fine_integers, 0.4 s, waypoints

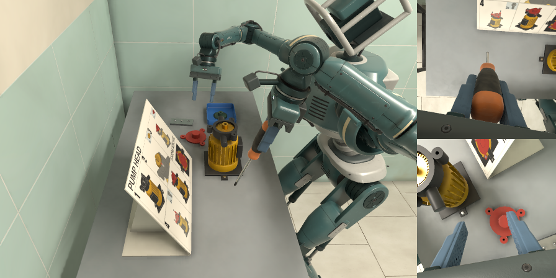R 429 -234 201, 18 39 -90, 90 -43 -1, 56. L 397 291 383, 26 -9 -96, -33 -94 0, 29. Base. Camera 644 824 808, -18 -78 -59, -98 20 3
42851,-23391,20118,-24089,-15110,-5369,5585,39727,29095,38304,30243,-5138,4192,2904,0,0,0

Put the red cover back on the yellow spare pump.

44598,-26985,6304,-24157,-15149,-5335,5586,39728,29107,38307,30243,-5138,4191,0,1,-1,0
